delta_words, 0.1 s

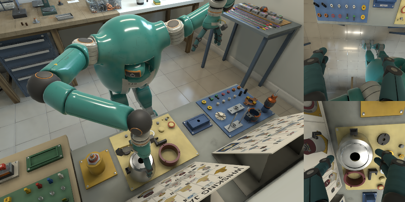R -31 632 298, 0 100 0, -47 0 88, 100, tips 0 -59 146, 12 58 147, -12 57 147. L 273 435 803, 0 100 0, -89 0 -46, 126, tips 0 75 145, 12 -74 147, -12 -74 147. Base. Camera 709, 1 72 69, 100 -1 0

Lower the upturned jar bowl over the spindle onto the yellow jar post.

R left 1 down 7 close 1t500500499i500500500m500500500 L right 0
